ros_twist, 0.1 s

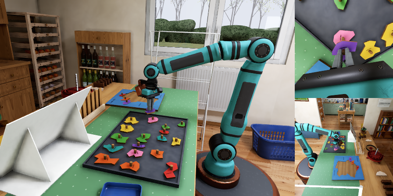R 510 24 83, 0 1 -100, 54 84 1, 10. Camera 349 1089 527, 16 -93 -33, -98 -18 4

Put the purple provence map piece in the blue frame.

twist: {linear: {x: 0.029, y: -0.219, z: -0.002}, angular: {x: -0.04, y: -0.01, z: 0.26}}
gripper: {position: 0.000}
